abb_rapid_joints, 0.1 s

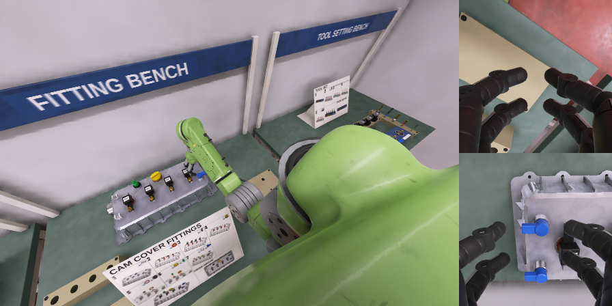R joints -2 -15 76 53 119 150 37, 498 -183 186, 1 0 -100, 11 99 1, 57, tips 19 -37 147, 18 36 146, -18 36 147, -18 -36 146. L joints 76 -51 90 72 56 -143 -85, 152 491 167, 0 0 -100, -41 91 0, 16, tips 18 16 147, 18 -16 147, -18 -16 147, -18 17 147. Torso joints 847. Base. Head -38 52. Camera 91 -46 814, 49 -38 -78, -61 -79 0
T_ROB_R: MoveAbsJ [-1.8,-14.9,75.5,53.4,118.8,149.5,36.8], vmax, fine, tool0;
T_ROB_R: g_MoveTo 56.9;
T_ROB_R: Set_thumb [18.5,-36.5,146.7];
T_ROB_R: Set_index [18.4,36.4,146.4];
T_ROB_R: Set_middle [-18.4,36.4,146.6];
T_ROB_R: Set_ring [-18.4,-36.4,146.4];
T_ROB_L: MoveAbsJ [76.1,-51.0,89.8,71.7,56.2,-143.2,-85.5], vmax, fine, tool0;
T_ROB_L: g_MoveTo 16.2;
T_ROB_L: Set_thumb [18.5,16.0,146.6];
T_ROB_L: Set_index [18.4,-16.2,146.5];
T_ROB_L: Set_middle [-18.4,-16.1,147.0];
T_ROB_L: Set_ring [-18.4,16.7,147.1];
Set_torso [847.5];
Set_base [0.0,0.0,0.0];
Set_head [-37.9,51.6];

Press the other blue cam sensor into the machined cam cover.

T_ROB_R: MoveAbsJ [-1.8,-14.8,79.3,50.4,116.3,152.6,34.3], vmax, fine, tool0;
T_ROB_R: g_MoveTo 57.4;
T_ROB_R: Set_thumb [18.5,-36.7,146.7];
T_ROB_R: Set_index [18.4,36.7,146.4];
T_ROB_R: Set_middle [-18.4,36.3,146.7];
T_ROB_R: Set_ring [-18.4,-36.0,146.5];
T_ROB_L: MoveAbsJ [76.1,-51.0,89.8,71.7,56.2,-143.2,-85.4], vmax, fine, tool0;
T_ROB_L: g_MoveTo 16.7;
T_ROB_L: Set_thumb [18.5,16.3,146.8];
T_ROB_L: Set_index [18.4,-16.6,146.8];
T_ROB_L: Set_middle [-18.4,-16.0,147.0];
T_ROB_L: Set_ring [-18.4,17.0,147.4];
Set_base [0.0,-0.2,0.0];
